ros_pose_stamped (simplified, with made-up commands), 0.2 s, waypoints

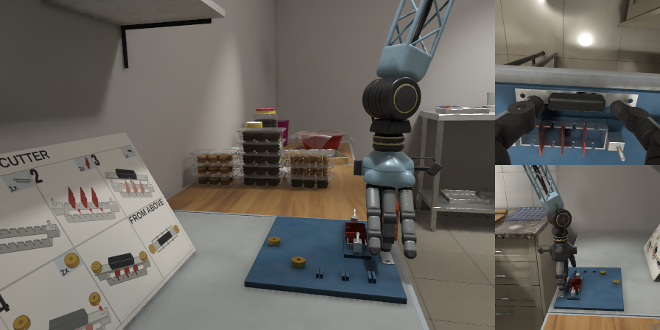R 607 -125 47, 0 -1 -100, 39 92 0, 84, tips 0 -55 176, 30 122 159, 0 52 178, -30 124 157. Camera 1005 537 334, -16 -97 -19, -99 17 -2
pose: {position: {x: 0.6071, y: -0.1251, z: 0.0475}, orientation: {x: 0.202, y: 0.979, z: -0.003, w: 0.002}}
gripper: {position: 0.0837}
thumb: {thumb_x: 0.0000, thumb_y: -0.0546, thumb_z: 0.1758}
index: {index_x: 0.0303, index_y: 0.1223, index_z: 0.1592}
middle: {middle_x: 0.0000, middle_y: 0.0524, middle_z: 0.1781}
ring: {ring_x: -0.0303, ring_y: 0.1243, ring_z: 0.1569}

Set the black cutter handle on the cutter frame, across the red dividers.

pose: {position: {x: 0.6072, y: -0.1251, z: 0.0383}, orientation: {x: 0.202, y: 0.979, z: -0.003, w: 0.003}}
gripper: {position: 0.0844}
thumb: {thumb_x: 0.0000, thumb_y: -0.0551, thumb_z: 0.1758}
index: {index_x: 0.0303, index_y: 0.1255, index_z: 0.1560}
middle: {middle_x: 0.0000, middle_y: 0.0528, middle_z: 0.1781}
ring: {ring_x: -0.0303, ring_y: 0.1240, ring_z: 0.1570}
